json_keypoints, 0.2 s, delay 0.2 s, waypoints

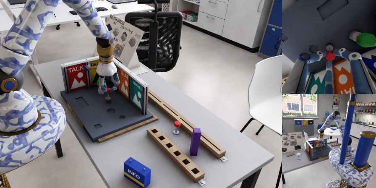R 468 126 103, 0 2 -100, 86 51 1, 22, tips 0 -16 146, 19 11 146, -16 10 146. Base. Camera 42 -822 735, 46 71 -54, 85 -53 2
{"arm": {"points": [467.9, 123.5, 222.7, 450.3, 115.1, 102.5, 486.3, 136.5, 103.0], "thumb": [0.0, -16.0, 145.9], "index": [18.7, 10.8, 145.7], "middle": [-16.4, 10.0, 146.3]}, "base": [0.0, 0.0, 0.000]}

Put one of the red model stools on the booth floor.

{"arm": {"points": [469.1, 122.5, 207.4, 458.2, 118.1, 87.3, 480.9, 131.6, 87.6], "thumb": [0.0, -9.9, 143.0], "index": [9.6, 7.2, 141.7], "middle": [-7.2, 4.9, 142.1]}, "base": [-0.4, -0.2, 0.000]}
